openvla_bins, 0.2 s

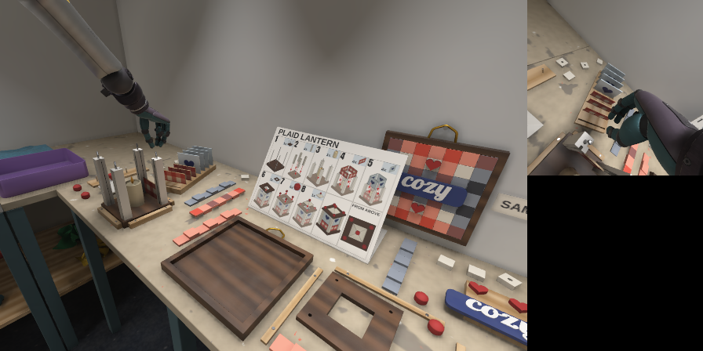R -377 -112 862, -6 93 37, 46 -31 84, 11, tips 15 34 124, 23 60 125, 6 60 125, -10 40 66, -22 39 59. Base. Camera 466, 4 -91 -41

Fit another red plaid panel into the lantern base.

133 146 158 137 116 119 31 128 128 128 128 128 128 128 128 128 128 128 128 128 128 128 128 128 128
